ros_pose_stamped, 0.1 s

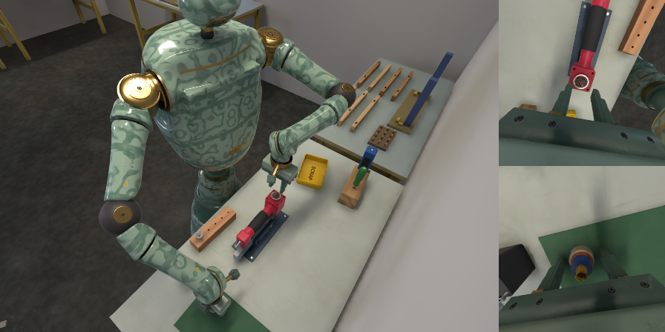R 450 -351 20, -2 0 -100, 98 17 -2, 64. L 340 27 218, 2 -1 -100, -98 -19 -2, 36. Base. Camera 682 -433 968, -48 45 -75, 67 74 2
right_pose: {position: {x: 0.4500, y: -0.3508, z: 0.0201}, orientation: {x: -0.642, y: -0.766, z: 0.006, w: 0.005}}
right_gripper: {position: 0.0642}
left_pose: {position: {x: 0.3397, y: 0.0268, z: 0.2180}, orientation: {x: -0.770, y: 0.637, z: -0.010, w: 0.002}}
left_gripper: {position: 0.0358}
base: {forward: 0.0000, left: 0.0000, turn_left: 0.000}

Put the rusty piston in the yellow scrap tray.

right_pose: {position: {x: 0.4493, y: -0.3509, z: 0.0286}, orientation: {x: -0.642, y: -0.766, z: 0.006, w: 0.005}}
left_pose: {position: {x: 0.3403, y: 0.0267, z: 0.2106}, orientation: {x: -0.770, y: 0.637, z: -0.006, w: 0.000}}
left_gripper: {position: 0.0318}
base: {forward: 0.0002, left: -0.0002, turn_left: 0.000}
